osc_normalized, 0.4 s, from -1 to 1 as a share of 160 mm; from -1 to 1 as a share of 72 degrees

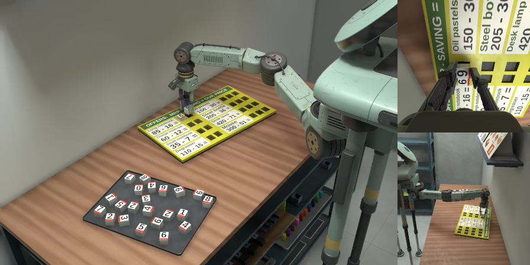R 888 -80 63, 0 0 -100, -99 16 0, 30. Base. Camera -209 1060 1025, 55 -61 -57, -75 -65 -4

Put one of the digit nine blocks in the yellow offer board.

[0.008, 0.001, -0.059, 0.000, 0.000, 0.000, 0.59, 0.000, 0.000, 0.000]
